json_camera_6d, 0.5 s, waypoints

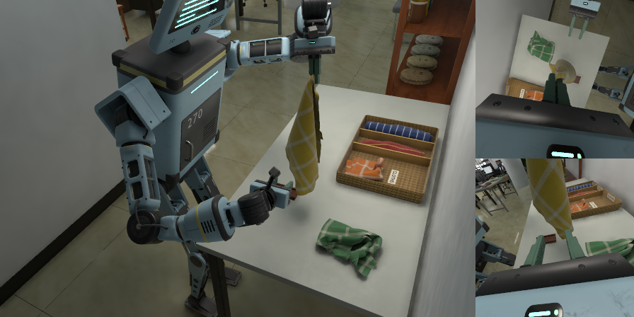R 137 76 1192, 46 -26 85, 88 22 -41, 40. L 232 -236 1164, 5 97 23, -89 -6 46, 2. Base. Camera 1825, -7 -80 -60
{"right": {"position": [0.137, 0.076, 1.192], "rotation": [0.080, -0.940, -0.333, 0.883, 0.222, -0.415], "gripper": 0.040}, "left": {"position": [0.232, -0.236, 1.164], "rotation": [-0.460, 0.223, -0.859, -0.886, -0.059, 0.459], "gripper": 0.002}, "base": [0.000, 0.000, 0.000]}

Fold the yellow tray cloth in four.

{"right": {"position": [0.140, 0.075, 1.194], "rotation": [0.080, -0.940, -0.333, 0.882, 0.222, -0.415], "gripper": 0.040}, "left": {"position": [0.230, -0.236, 1.165], "rotation": [-0.540, 0.218, -0.813, -0.840, -0.075, 0.538], "gripper": 0.000}, "base": [0.000, 0.000, 0.000]}
